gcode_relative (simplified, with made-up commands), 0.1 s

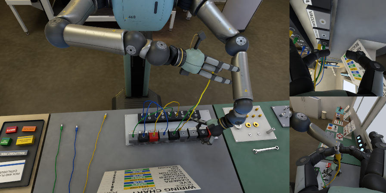R 557 229 611, 0 97 -25, 94 9 33, 6, tips 0 -14 128, 23 78 145, 0 10 130, -23 77 145. L 635 285 134, 3 -55 -83, 99 11 -4, 33, tips 0 26 129, 23 -101 131, 0 -24 131, -23 -99 132. Base. Camera 972 -95 1049, -56 10 -83, 9 99 5

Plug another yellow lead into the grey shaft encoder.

T1 G91 G1 X0.2 Y1.7 Z1.6 A0.0 B0.0 C0.0 S0.0
T2 G91 G1 X-0.2 Y-0.2 Z0.3 A0.0 B0.0 C0.0 S32.4
T2 M100 (ring) 0.0 0.9 1.3
